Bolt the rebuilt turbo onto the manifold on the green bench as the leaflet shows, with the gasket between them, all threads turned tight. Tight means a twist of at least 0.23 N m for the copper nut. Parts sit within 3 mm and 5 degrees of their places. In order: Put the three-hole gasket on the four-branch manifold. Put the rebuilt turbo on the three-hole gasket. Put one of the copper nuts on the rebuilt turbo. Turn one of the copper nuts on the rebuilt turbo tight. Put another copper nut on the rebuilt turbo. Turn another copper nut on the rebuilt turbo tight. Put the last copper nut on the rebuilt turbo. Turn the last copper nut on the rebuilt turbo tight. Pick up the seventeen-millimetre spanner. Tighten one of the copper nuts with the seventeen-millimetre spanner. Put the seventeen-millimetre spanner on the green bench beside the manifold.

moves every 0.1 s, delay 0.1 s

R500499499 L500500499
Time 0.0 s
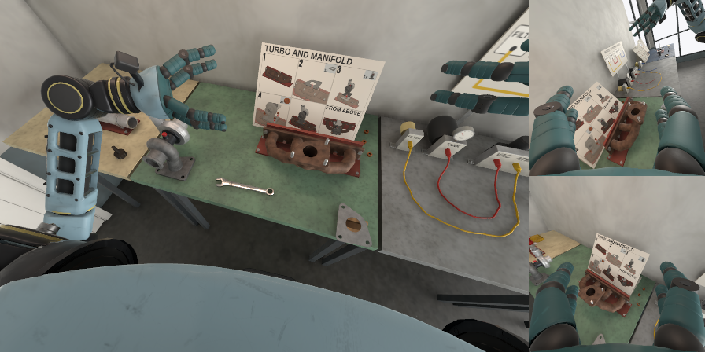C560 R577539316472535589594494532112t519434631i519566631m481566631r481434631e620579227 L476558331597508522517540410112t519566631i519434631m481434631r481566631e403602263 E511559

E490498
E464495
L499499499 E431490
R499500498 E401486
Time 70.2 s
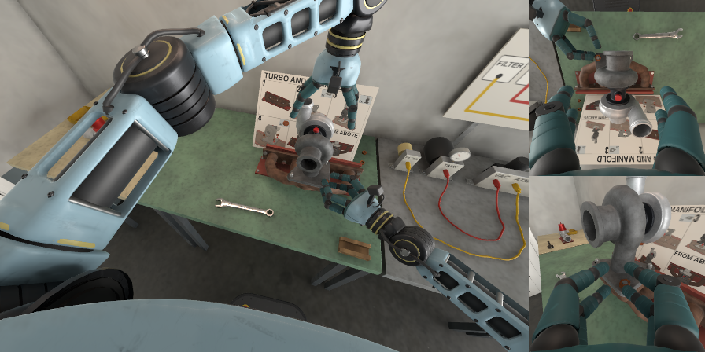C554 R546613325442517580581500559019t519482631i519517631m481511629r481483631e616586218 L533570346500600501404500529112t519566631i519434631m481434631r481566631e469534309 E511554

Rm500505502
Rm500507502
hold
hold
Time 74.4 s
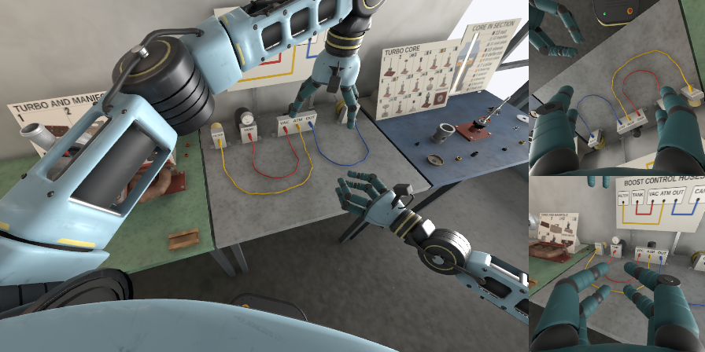C554 R551604320442517580581500559019t519482631i519517631m481517631r481483631e624568215 L533570346499600501404499529112t519566631i519434631m481434631r481566631e469534309 E511554

B502488488
hold
hold
hold
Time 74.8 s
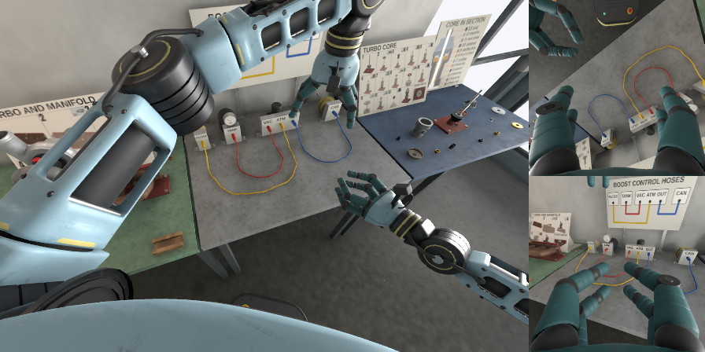C554 R551604320442517580581500559019t519482631i519517631m481517631r481483631e623569216 L533570346500600501404499529112t519566631i519434631m481434631r481566631e467534309 E511554

hold
hold
hold
hold
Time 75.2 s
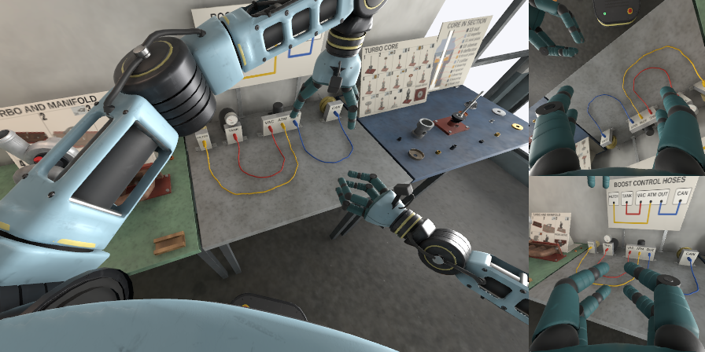C554 R552604320442517580581500559019t519482631i519517631m481517631r481483631e624568216 L534570346500600501404499529112t519566631i519434631m481434631r481566631e469534309 E511554

hold
hold
hold
hold
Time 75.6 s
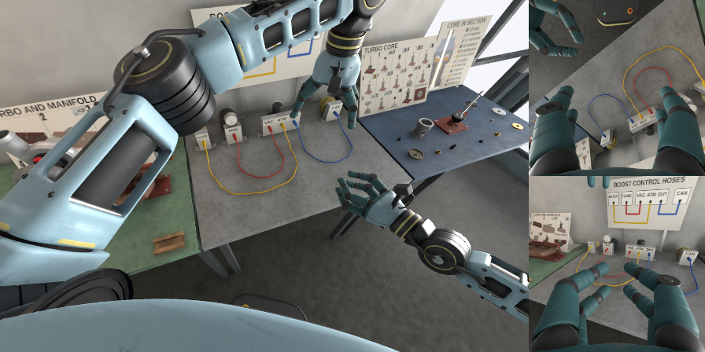C554 R552604320442517580581500559019t519482631i519517631m481517631r481483631e624568216 L533570346500600501404499529112t519566631i519434631m481434631r481566631e469534309 E511554

hold
L492503498502503501500t500492500i500508500m500509500r500492500
L482508497504506503500t500488500i500512500m500512500r500488500
L466516497508513505500t500489500m500512500r500489500
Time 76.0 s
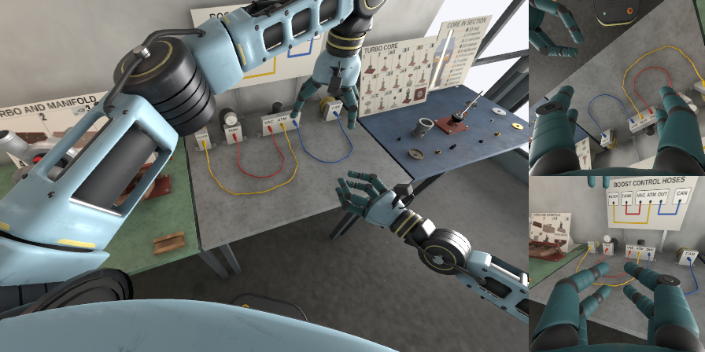C554 R552604320442517580581500559019t519482631i519517631m481517631r481483631e623568216 L532571346499600502405499530106t519561632i519438632m481438631r481562632e466535310 E511554

L451523496511519506500t500490499i500510499m500511499r500489499
L439530496516525506500t500490500i500510500m500511500r500489500
L433533496519529505500t500489500i500511500m500512500r500489500e418514509
L430536498521532503500t500489500i500511500m500512500r500488500e412516500
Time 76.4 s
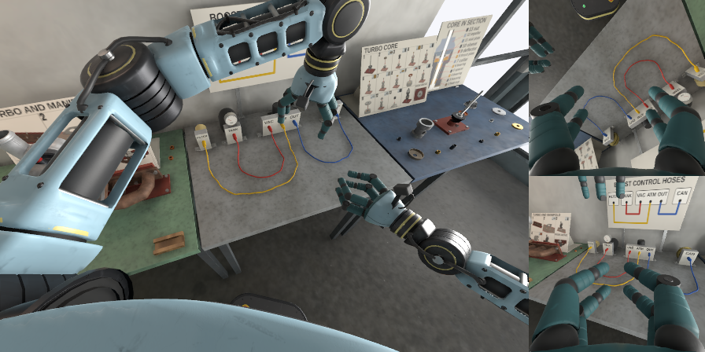C554 R552604320442517580581500559019t519482631i519517631m481517631r481483631e624568216 L518578346495598518414487549079t519547631i519451631m481453631r481548631e444539315 E511554

L429536499521534502500t500489500i500511500m500512500r500489500e408516489
L429537501521535502500t500489500i500511500m500512500r500489500e407520478
L430536502520535503500t500488500i500511500m500512500r500488500e410519467
L431536505517535506500t500489500i500512500m500512500r500488500
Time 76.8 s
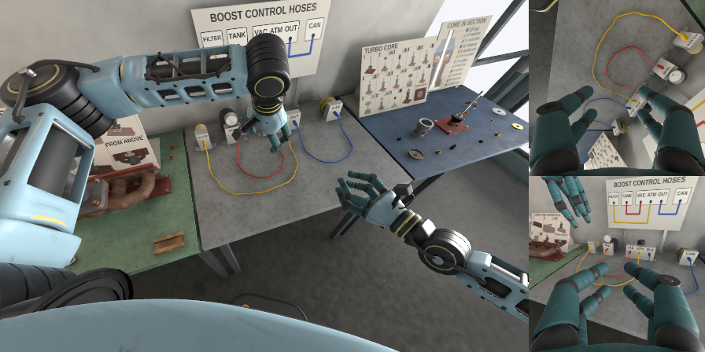C554 R552604320442517580581500559019t519482631i519517631m481517631r481483631e624568216 L496590347505591542437470572052t519533632i519464632m481467631r481535631e414545309 E511554

L432536507515533510500t500494500i500511500m500505500r500493500
L433536510512531515500t500496500i500506500m500505500r500494500
L434536513509528520500t500496499i500504499m500504499r500496499
L435535516506525526500t500491497i500512496m500513496r500487496
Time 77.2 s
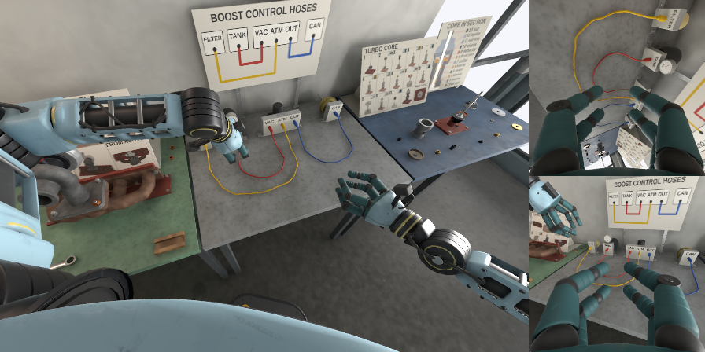C554 R552604320442517580581500559019t519482631i519517631m481517631r481483631e624568216 L474602350513584553471452583033t519524632i519475632m481475631r481525631e393550295 E511554

L436536518505521532500t500500499i500502500m500501500r500498500
L437535520503516538500t500503501
L439535522502511542500i500496501
L443534523502507545500e517505519
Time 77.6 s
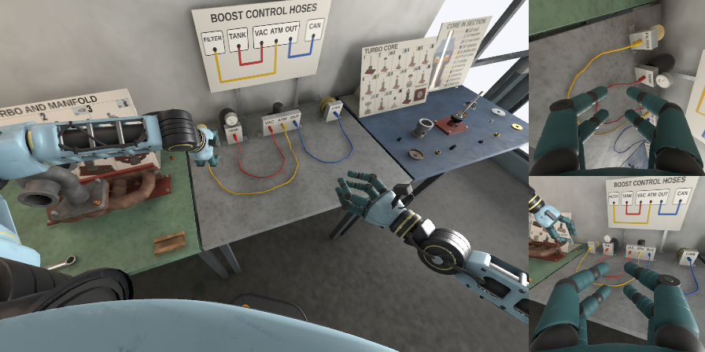C554 R552604320442517580581500559019t519482631i519517631m481517631r481483631e624569216 L453614357496583556510445583028t519522631i519478631m481478631r481521631e390552291 E511554

L445533524502504547500
L447532526502502548500r500501500
L448531527502501549500
L448532529502500549500
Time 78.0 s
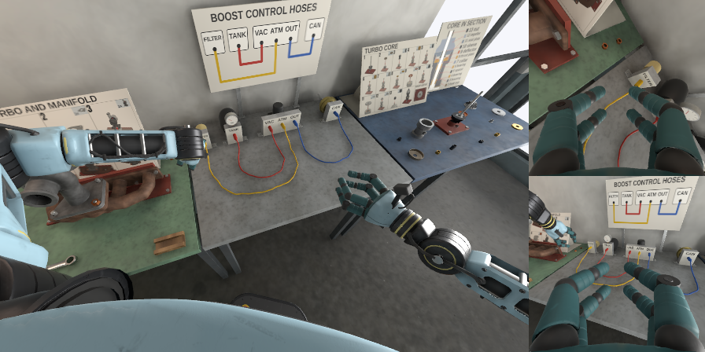C554 R552604320442517580581500559019t519482631i519517631m481517631r481483631e624568216 L434625365459570558541458581030t519523631i519477631m481477631r481523631e398555299 E511554

L448532530501500548500
L449532532500500544500
L452529532499501539500
L462523526499502530500e534534508
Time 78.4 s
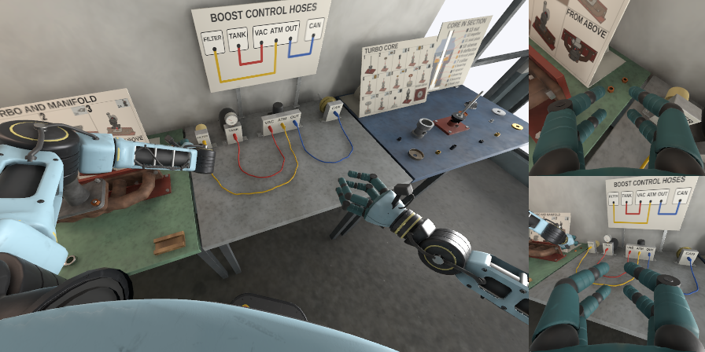C554 R552604320442517580581500559019t519482631i519517631m481517631r481483631e624568216 L415636375429541558557484581030t519523631i519477631m481477631r481523631e411565306 E511554

L473515519499502521500
L485508510499502511500
L494503504500501505500
hold
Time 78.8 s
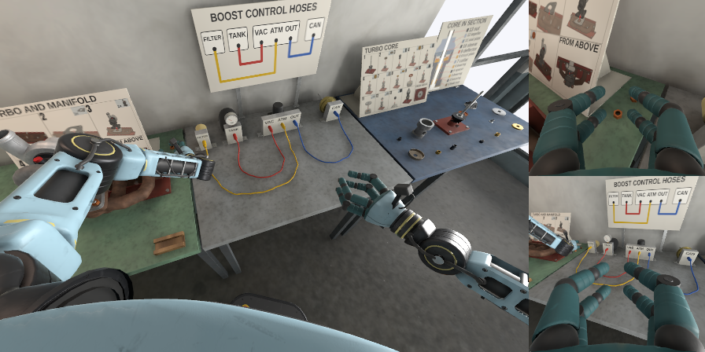C554 R552604320442517580581500559019t519482631i519517631m481517631r481483631e624568216 L406640381423525558560500580030t519523631i519477631m481477631r481523631e417571307 E511554

hold
hold
hold
hold
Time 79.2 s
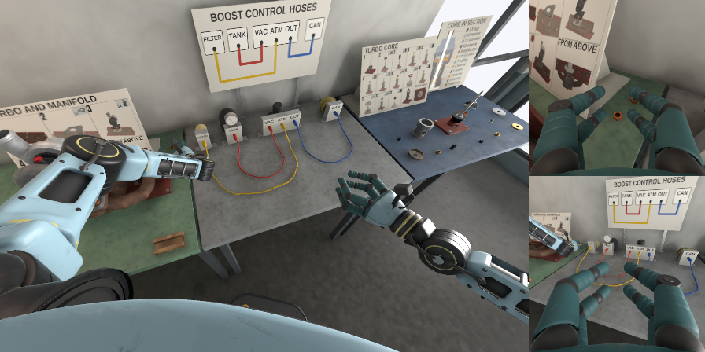C554 R552604320442517580581500559019t519482631i519517631m481517631r481483631e624568216 L406641382423524559560500580030t519523631i519477631m481477631r481523631e417571307 E511554

hold
hold
L501500500
hold
hold
L500499499
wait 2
L498501500
L497505501
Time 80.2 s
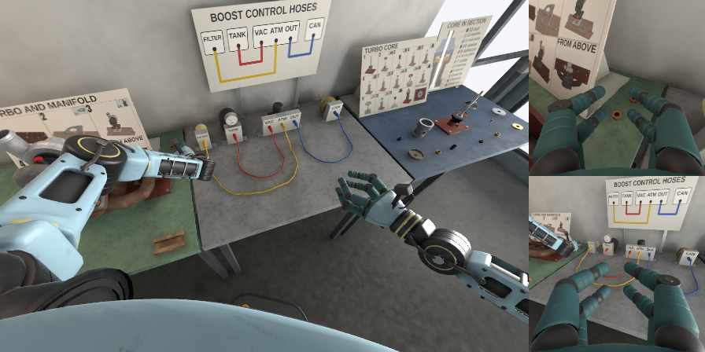C554 R552604320442517580581500559019t519482631i519517631m481517631r481483631e624568216 L406641382423524559560500580030t519523631i519477631m481477631r481523631e418572307 E511554

L494510503
L491515506
L489518507
L489518507
